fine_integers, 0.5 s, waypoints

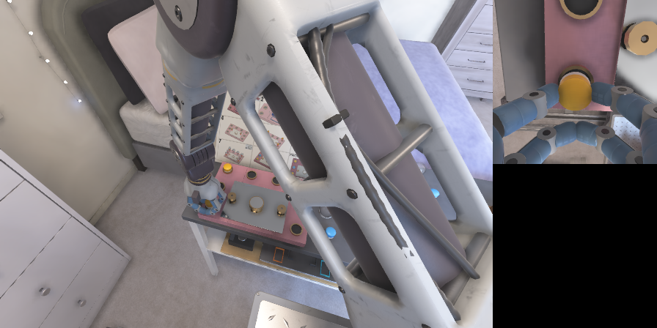R 543 420 65, 0 0 -100, 7 -100 0, 22, tips 18 -19 146, 18 20 146, -18 6 141, -18 -4 141. Base. Camera 247 211 672, 62 18 -76, 28 -96 0
54329,41985,6540,-31378,-1151,-3,2213,1830,-1853,14587,1842,1960,14599,-1842,568,14124,-1842,-435,14086,0,0,0

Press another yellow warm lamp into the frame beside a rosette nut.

54330,41892,5214,-31372,-1148,-12,762,1829,479,13488,1842,-1452,12896,-1842,-1361,13043,-1842,1472,13005,0,-15,0
